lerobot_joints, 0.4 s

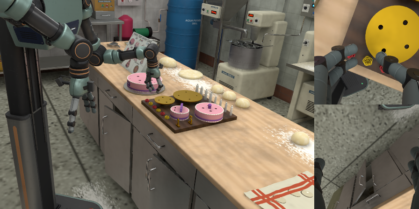R joints -28 119 130 -88 51 137, 359 -360 266, 0 0 -100, 0 100 0, 126, tips 0 -75 146, 12 74 147, -12 74 147. L joints 3 19 104 8 -102 153, 447 371 106, 8 20 -98, 88 -47 -2, 27, tips 0 23 146, 12 -22 147, -12 -22 147. Torso joints 928. Base. Camera 766 -1165 727, -17 89 -41, 97 22 6
{"right_j1.pos": -27.7, "right_j2.pos": 118.8, "right_j3.pos": 130.5, "right_j4.pos": -88.4, "right_j5.pos": 50.9, "right_j6.pos": 137.1, "right_grip.pos": 100, "right_thumb_x.pos": 0.0, "right_thumb_y.pos": -74.9, "right_thumb_z.pos": 145.6, "right_index_x.pos": 11.5, "right_index_y.pos": 73.6, "right_index_z.pos": 146.7, "right_middle_x.pos": -11.5, "right_middle_y.pos": 73.6, "right_middle_z.pos": 146.7, "left_j1.pos": 3.0, "left_j2.pos": 18.7, "left_j3.pos": 103.8, "left_j4.pos": 7.6, "left_j5.pos": -101.9, "left_j6.pos": 153.3, "left_grip.pos": 22, "left_thumb_x.pos": 0.0, "left_thumb_y.pos": 22.8, "left_thumb_z.pos": 145.9, "left_index_x.pos": 11.5, "left_index_y.pos": -21.7, "left_index_z.pos": 146.8, "left_middle_x.pos": -11.5, "left_middle_y.pos": -21.7, "left_middle_z.pos": 146.8, "t1.pos": 927.9, "forward.pos": 0.0, "left.pos": 0.0, "turn_left.pos": 0.0}

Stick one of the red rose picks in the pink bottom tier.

{"right_j1.pos": -27.6, "right_j2.pos": 118.6, "right_j3.pos": 130.5, "right_j4.pos": -88.4, "right_j5.pos": 51.0, "right_j6.pos": 137.1, "right_grip.pos": 100, "right_thumb_x.pos": 0.0, "right_thumb_y.pos": -74.9, "right_thumb_z.pos": 145.6, "right_index_x.pos": 11.5, "right_index_y.pos": 73.6, "right_index_z.pos": 146.8, "right_middle_x.pos": -11.5, "right_middle_y.pos": 73.6, "right_middle_z.pos": 146.8, "left_j1.pos": 9.4, "left_j2.pos": 14.9, "left_j3.pos": 99.9, "left_j4.pos": 11.7, "left_j5.pos": -108.2, "left_j6.pos": 163.4, "left_grip.pos": 22, "left_thumb_x.pos": 0.0, "left_thumb_y.pos": 22.8, "left_thumb_z.pos": 146.0, "left_index_x.pos": 11.5, "left_index_y.pos": -22.2, "left_index_z.pos": 146.8, "left_middle_x.pos": -11.5, "left_middle_y.pos": -22.2, "left_middle_z.pos": 146.8, "t1.pos": 927.9, "forward.pos": 0.0, "left.pos": 0.2, "turn_left.pos": 0.0}
